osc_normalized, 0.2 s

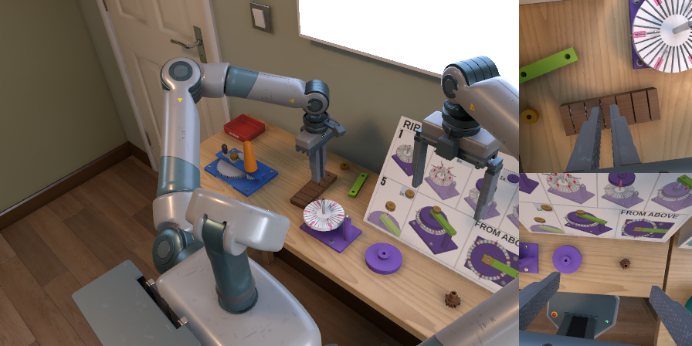R 509 -101 275, 0 0 -100, 0 -100 0, 128. L 555 311 65, -1 -1 -100, -99 -12 1, 13. Camera -167 -434 944, 44 64 -63, 76 -64 -11

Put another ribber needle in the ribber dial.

[0.000, 0.000, 0.000, 0.000, 0.000, 0.000, -1.00, 0.012, 0.016, -0.050, 0.000, 0.001, 0.018, 0.79]
